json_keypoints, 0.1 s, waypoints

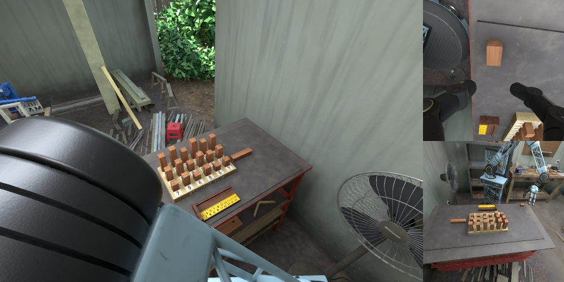R 248 555 139, 21 -29 -94, 82 57 1, 50, tips 0 -38 176, 30 119 162, 0 35 178, -30 116 164. Base. Camera 24 201 823, 76 -1 -65, -2 -100 0
{"arm": {"points": [223.4, 589.4, 250.8, 219.8, 535.3, 138.2, 277.1, 575.1, 138.8], "thumb": [0.0, -37.8, 175.8], "index": [30.3, 118.6, 162.1], "middle": [0.0, 35.3, 177.6], "ring": [-30.3, 116.3, 163.6]}, "base": [0.0, 0.0, 0.000]}

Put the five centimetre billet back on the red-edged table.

{"arm": {"points": [220.3, 595.7, 271.8, 216.2, 540.3, 159.7, 274.3, 580.6, 160.0], "thumb": [0.0, -38.0, 175.5], "index": [30.3, 124.2, 157.7], "middle": [0.0, 36.2, 177.7], "ring": [-30.3, 124.2, 157.2]}, "base": [0.6, 0.0, 0.000]}
